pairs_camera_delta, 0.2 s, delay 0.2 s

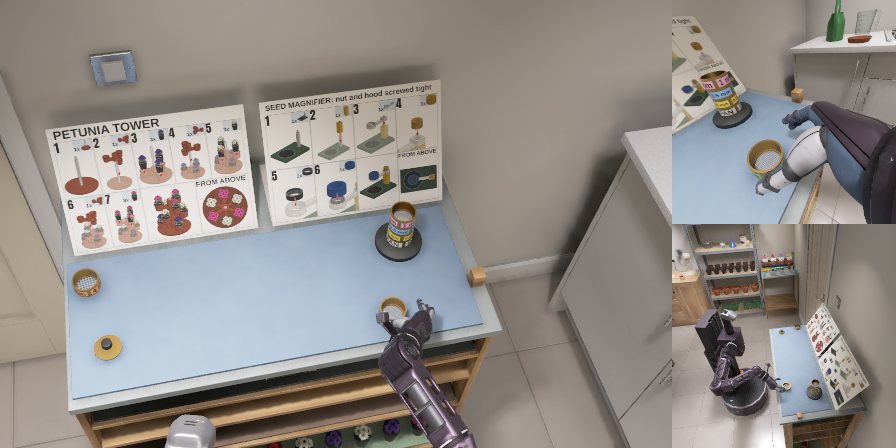R 139 189 1693, -36 -15 92, 89 -33 30, 81, tips 13 -8 104, 20 87 105, 6 88 105, -8 34 55, -18 33 50. Base. Camera 1551, 5 -58 -81

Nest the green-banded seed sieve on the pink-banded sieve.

position x=-13 y=+0 z=+43 thumb thumb_x=+0 thumb_y=-1 thumb_z=+0 index index_x=+0 index_y=+0 index_z=+0 middle middle_x=+0 middle_y=+0 middle_z=+0 ring ring_x=+0 ring_y=-1 ring_z=-1 little little_x=+0 little_y=+0 little_z=+0 | base forward=+0 left=+0 turn_left=+0.0
